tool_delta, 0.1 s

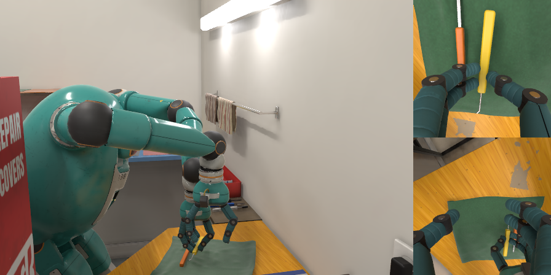R 9 427 943, -1 100 0, -98 -1 18, 61, tips 0 -39 145, 12 39 147, -12 38 147. L -33 526 1094, 0 100 5, 98 0 -18, 7, tips 0 14 145, 12 -10 146, -12 -11 146. Base. Camera 1276, 0 18 98, 100 0 0

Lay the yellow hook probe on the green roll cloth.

R500500500500500500501t500500500i500500500m500500501 L498500518500500498493t500490496i500509496m500507497 B500500500
